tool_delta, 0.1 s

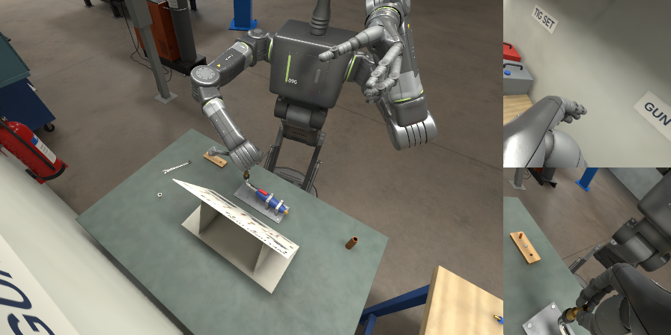R -11 698 547, -2 100 2, 19 -2 98, 1, tips 15 38 124, 24 54 126, 6 54 125, -10 42 58, -22 41 53. L 170 219 392, -83 31 -46, -47 4 88, 96, tips 15 12 123, 21 -106 124, 4 -106 125, -13 -107 122, -28 -104 102. Base. Camera 878, 1 79 62, 100 -1 0

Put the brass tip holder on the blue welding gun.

R500501500502497506499t500512496i498495498m500495497r500501498l500501499 L500500500500500500500 B500500500
